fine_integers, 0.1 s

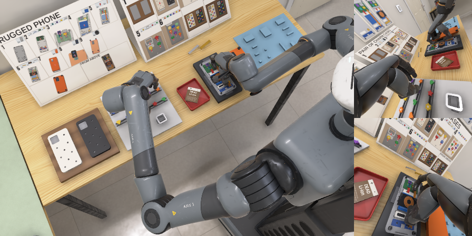R 483 -53 41, -1 5 -100, 94 -35 -3, 26, tips 18 17 108, 27 76 109, 6 44 75, -13 40 67. L 560 211 104, 4 -18 -98, -49 86 -17, 21, tips 17 -28 123, 25 -66 125, 6 -65 125, -14 -66 121. Base. Camera 62 438 1147, 32 -21 -93, -61 -79 -3
48280,-5346,4094,-25399,-17696,-268,2638,1758,1685,10783,2663,7585,10890,560,4361,7488,-1306,3983,6677,55982,21100,10391,7869,-30168,2858,2056,1704,-2834,12323,2521,-6568,12472,560,-6513,12468,-1428,-6606,12113,0,0,0

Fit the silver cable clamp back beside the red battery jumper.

50828,-5565,4580,-25842,-18356,-344,999,1758,2885,10783,2563,6385,10890,560,4362,7500,-1322,3981,6688,56004,21128,10364,7869,-30164,2862,2076,1688,-2879,12330,2488,-6591,12476,560,-6498,12452,-1455,-6608,12116,2,0,-1
